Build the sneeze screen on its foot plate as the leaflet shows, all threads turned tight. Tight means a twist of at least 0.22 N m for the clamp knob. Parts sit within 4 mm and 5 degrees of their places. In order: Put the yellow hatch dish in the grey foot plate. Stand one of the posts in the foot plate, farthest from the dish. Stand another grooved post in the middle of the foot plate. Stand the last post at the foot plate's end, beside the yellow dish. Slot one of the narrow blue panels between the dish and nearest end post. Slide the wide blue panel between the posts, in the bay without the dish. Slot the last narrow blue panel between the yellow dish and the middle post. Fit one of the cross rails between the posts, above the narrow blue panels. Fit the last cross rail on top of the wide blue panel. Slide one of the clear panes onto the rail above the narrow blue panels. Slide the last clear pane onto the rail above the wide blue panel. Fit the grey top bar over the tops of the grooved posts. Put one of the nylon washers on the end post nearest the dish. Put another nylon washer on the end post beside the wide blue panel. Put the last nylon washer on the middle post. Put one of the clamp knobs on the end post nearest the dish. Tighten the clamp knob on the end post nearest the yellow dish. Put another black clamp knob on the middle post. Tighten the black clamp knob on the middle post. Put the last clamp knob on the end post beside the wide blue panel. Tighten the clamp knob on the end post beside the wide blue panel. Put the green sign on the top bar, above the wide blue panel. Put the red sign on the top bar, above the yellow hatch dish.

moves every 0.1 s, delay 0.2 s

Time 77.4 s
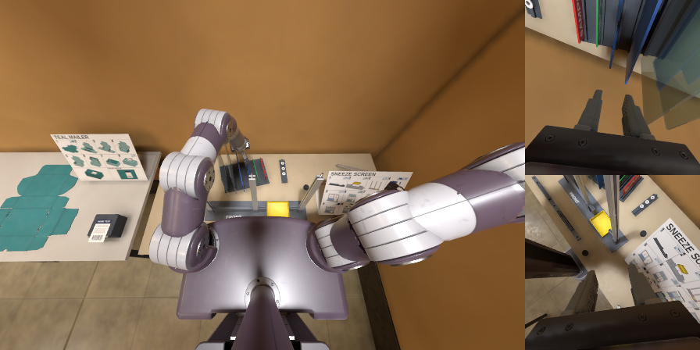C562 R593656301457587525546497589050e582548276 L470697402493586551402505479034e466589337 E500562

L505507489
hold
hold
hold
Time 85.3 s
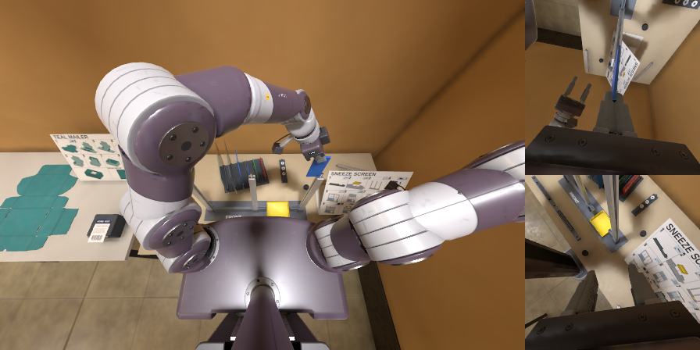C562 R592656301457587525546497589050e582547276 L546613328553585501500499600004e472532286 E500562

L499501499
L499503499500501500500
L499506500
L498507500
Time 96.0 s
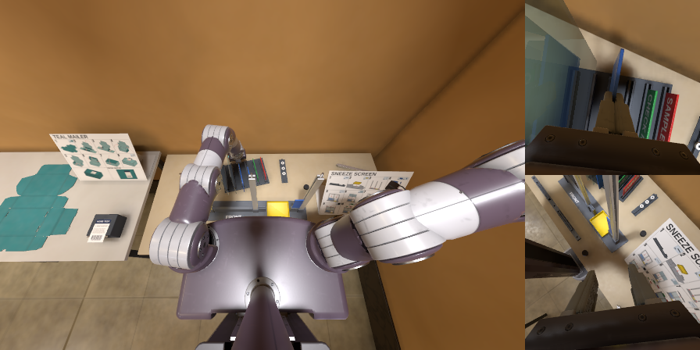C562 R593655301457587525546497589050e582547276 L461723400490594534597502523005e462610344 E500562

L500464498
L498458498501498499500
L497455498501496499500
L496451500502494498500
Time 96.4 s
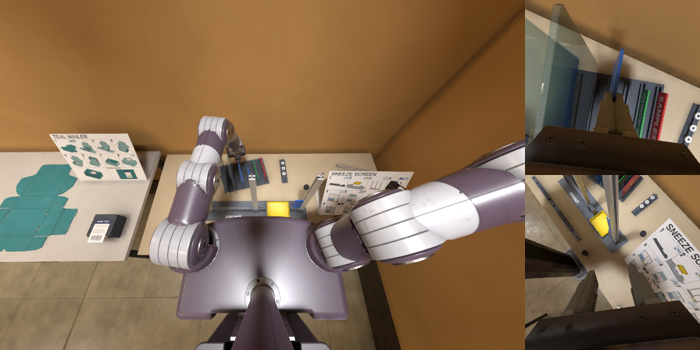C562 R593655301457587525546497589050e582547275 L461712400490593534597502523005e462599344 E500562

L495448501503492497500
L494446501504491497500
L493446500505491497500
L490446497505490497500
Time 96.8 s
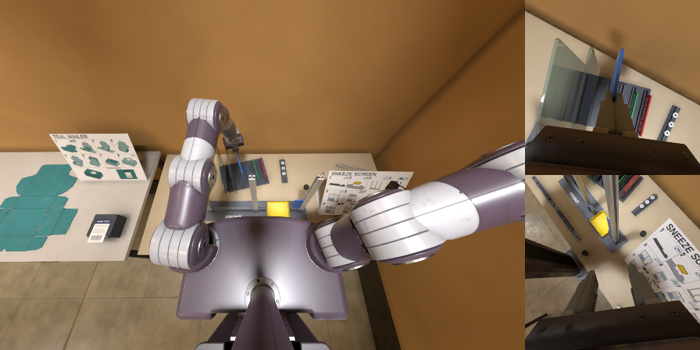C562 R593655301457587525546497589050e582547275 L460691401490592537595498531005e461581340 E500562

L486448493504489497500
L479453488502488497500
L471460482501487498500
L464467476499486498500
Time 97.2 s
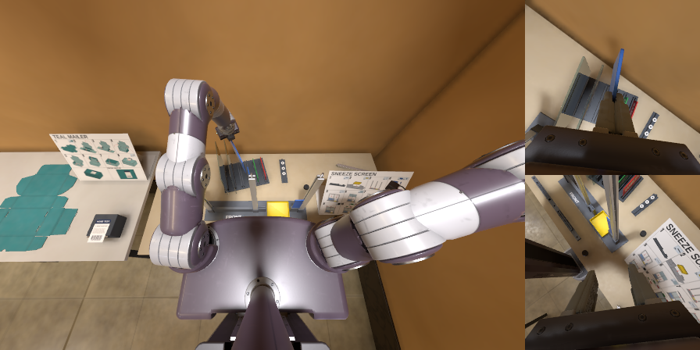C562 R593655301457587525546497589050e582547275 L456668400488590542589491544005e458563332 E500562

L460474471498485498500
L458479468497485498500
L457481467497484499500
L458481466497484499500
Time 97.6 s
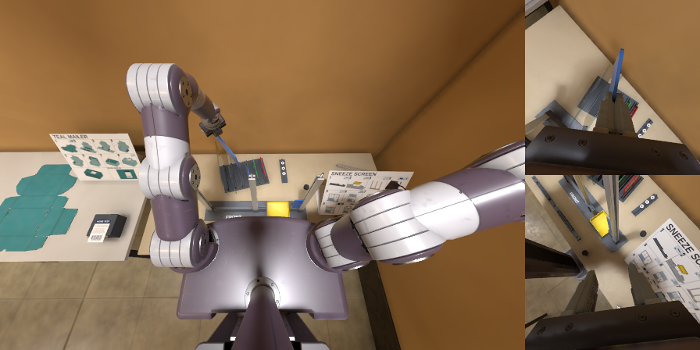C562 R593655301457587525546497589050e582547276 L444655393484591539580488559005e451550323 E500562

L459480466497484500500
L459478466498483500500
L460477466498483500500
L460477465498483500500
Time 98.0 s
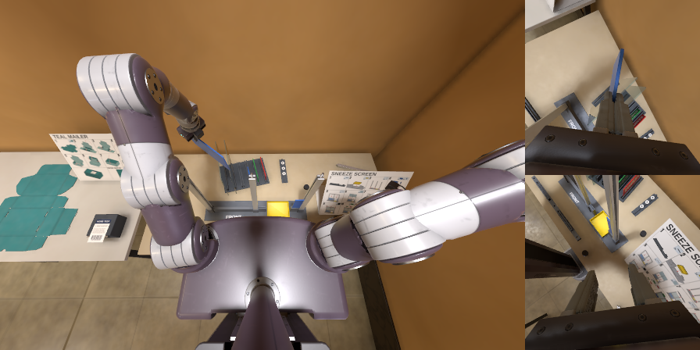C562 R593655301457587525546497589050e583547276 L424646377477592531561489578005e444542313 E500562

L460476465498483500500
L461477465498483500500
L461477466498484500500
L462476466498484500500
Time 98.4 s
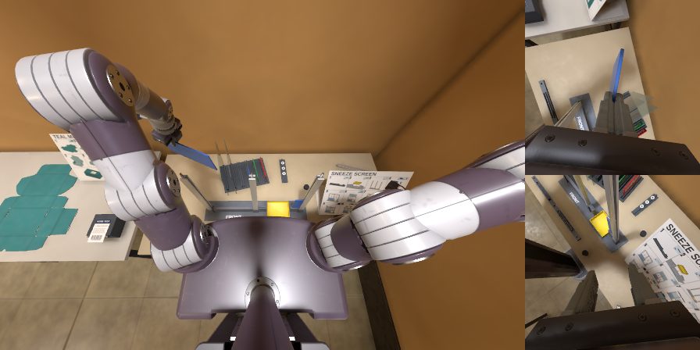C562 R593655301457587525546497589050e583547276 L407636363471593522540491591005e439536302 E500562

L464477467498485500500
L470480472499487500500
L477484479499490500500
L488491489499494500500
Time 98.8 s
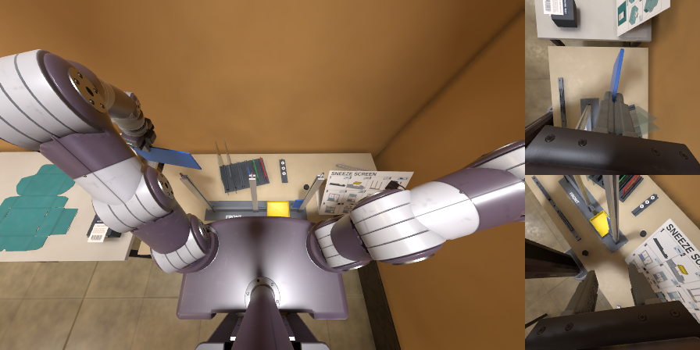C562 R593655301457587525546497589050e583547276 L390627349467594513518493598005e436532293 E500562

L496497496
hold
hold
hold
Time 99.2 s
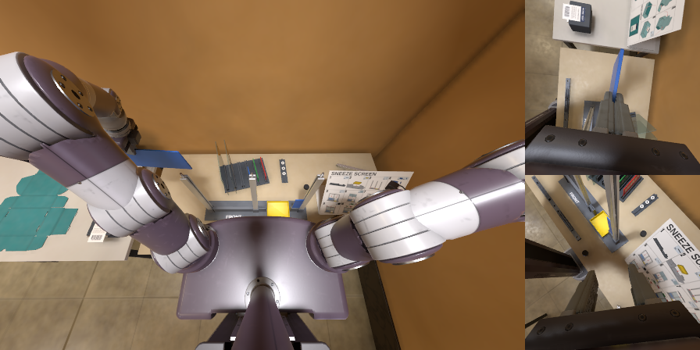C562 R593655301457587525546497589050e583547276 L384623343466594509508494599005e435531290 E500562

hold
hold
L501499499
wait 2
L500499499
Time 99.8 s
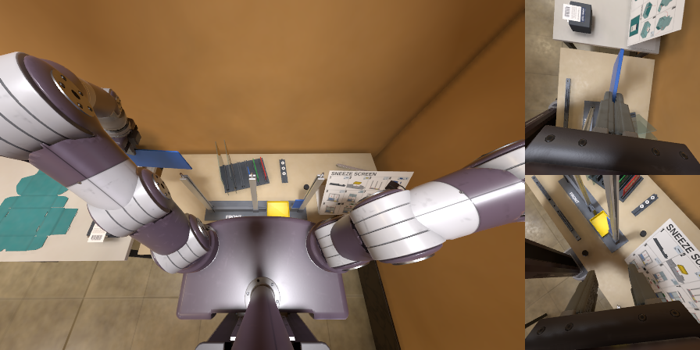C562 R593655301457587525546497589050e583547276 L384623343466594509508494599005e435531290 E500562

hold
R500497499e499499500 L500497499e499494501
R500491499e499492500 L500490499e499488501
R500483499e499484500 L500482499e500482500
R500477499e498479500 L500476499e501479499
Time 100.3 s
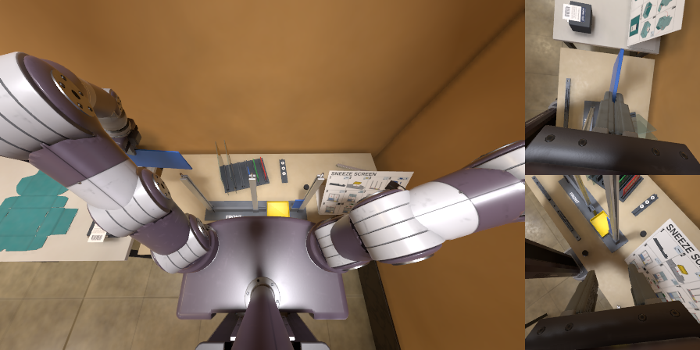C562 R593656301457587525546497589050e582548276 L384623343466594509508494599005e435531290 E500562

R500473499e497476499 L500473499e501478498
R499475499e498477500 L500475499e501479498
R500480500e500480500 L500480499e500480500
R500486500e504484501 L500486499e498481503
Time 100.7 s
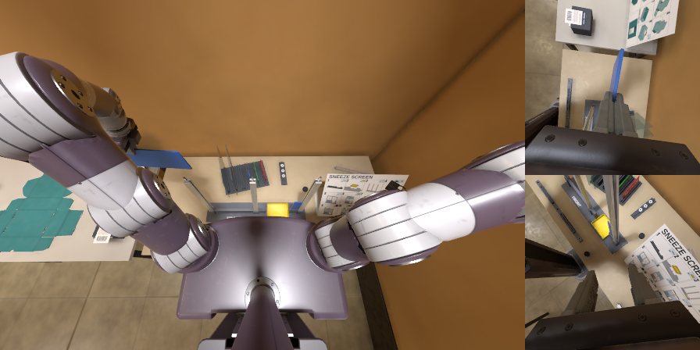C562 R593655301457587525546497589050e581547275 L384622343466594509508494599005e435531289 E500562

Re504491501 L500493499e498489503
hold
hold
hold
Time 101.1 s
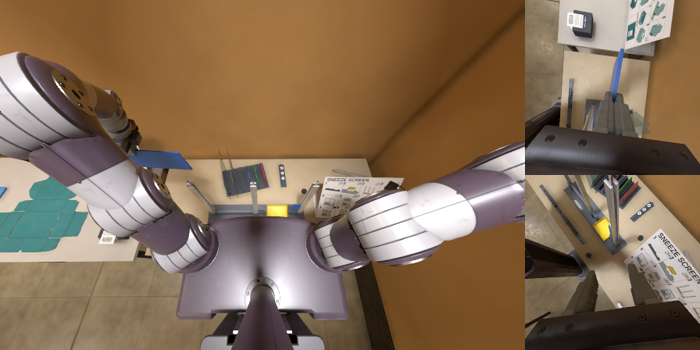C562 R593657301457587525546497589050e583548276 L384624343466594509508494599005e435531290 E500562

hold
R500499499 B500499500
B501493500
B503483500
